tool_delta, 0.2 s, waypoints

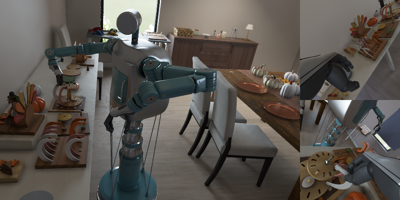R -584 725 1621, 1 100 -5, 63 -4 -78, 1, tips 15 39 124, 24 54 126, 6 55 125. L -71 564 851, 0 100 0, 100 0 -9, 42, tips 15 -18 124, 24 -76 126, 7 -75 125. Base. Camera 907, 5 43 90, 99 -11 0

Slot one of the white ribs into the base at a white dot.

R500500505500500500499t501510497i499495498m500496498 L500500500500500500501t500501500 B500500500
